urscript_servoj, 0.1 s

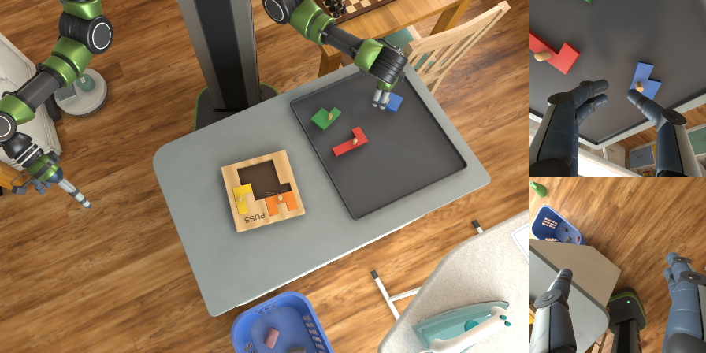R joints 23 19 86 47 -88 86, 640 -354 189, 33 -2 -94, -34 -93 -10, 126, tips 0 -75 146, 12 74 147, -12 74 147. L joints 49 -1 98 -37 -99 -78, 293 556 89, 12 8 -99, -90 43 -7, 26, tips 0 22 146, 12 -21 146, -12 -21 147. Torso joints 824. Base. Camera 889 236 1110, -31 -5 -95, -1 100 -4
servoj([0.4030, 0.3295, 1.4950, 0.8150, -1.5311, 1.5089]) # right
rq_move(0) # right
set_thumb([0.000, -0.075, 0.146]) # right
set_index([0.012, 0.074, 0.147]) # right
set_middle([-0.012, 0.074, 0.147]) # right
servoj([0.8605, -0.0093, 1.7038, -0.6373, -1.7295, -1.3541]) # left
rq_move(202) # left
set_thumb([0.000, 0.022, 0.146]) # left
set_index([0.012, -0.021, 0.146]) # left
set_middle([-0.012, -0.021, 0.147]) # left
set_torso([0.824])
set_base([0.000, 0.000, 0.0000])

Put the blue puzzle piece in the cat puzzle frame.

servoj([0.4038, 0.3285, 1.4968, 0.8147, -1.5320, 1.5089]) # right
servoj([0.9793, 0.0873, 1.5612, -0.6181, -1.7633, -1.4152]) # left
set_index([0.012, -0.022, 0.147]) # left
set_base([0.000, 0.000, -0.0004])
